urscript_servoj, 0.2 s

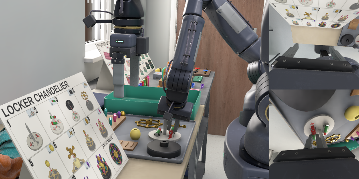R joints -19 47 7 124 -71 58 2, 362 -165 45, 14 -50 -86, 99 1 16, 13. L joints -1 6 0 99 -21 76 7, 400 281 281, 0 0 -100, 0 -100 0, 110. Torso joints 514. Base. Camera 167 1071 461, 26 -94 -22, -96 -27 2
servoj([-0.3382, 0.8229, 0.1233, 2.1577, -1.2449, 1.0177, 0.0298]) # right
rq_move(225) # right
servoj([-0.0222, 0.1122, 0.0032, 1.7293, -0.3610, 1.3258, 0.1184]) # left
rq_move(0) # left
set_torso([0.514])
set_base([0.000, 0.000, 0.0000])

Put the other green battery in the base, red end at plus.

servoj([-0.3375, 0.8349, 0.1182, 2.1568, -1.2554, 1.0105, 0.0406]) # right
rq_move(255) # right
set_base([0.000, 0.000, 0.0001])
